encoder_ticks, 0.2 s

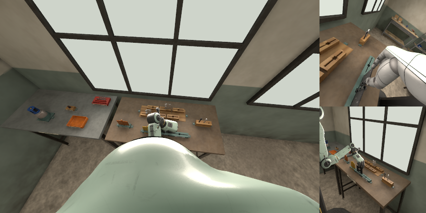R joints 6 -5 113 -39 -106 92, 418 -166 972, 10 -3 -99, -31 -95 0, 23, tips 19 27 149, 20 84 150, 8 54 76, -14 52 67. Torso joints 826. Base. Camera 100 -14 1795, 55 -11 -83, -19 -98 0
2119,1987,3332,1606,842,3095,23,19,27,149,20,84,150,8,54,76,-14,52,67,826,0,0,2048

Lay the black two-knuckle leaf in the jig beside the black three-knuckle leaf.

2119,1984,3333,1606,843,3095,8,19,34,148,21,77,149,8,54,76,-14,52,67,826,0,0,2048
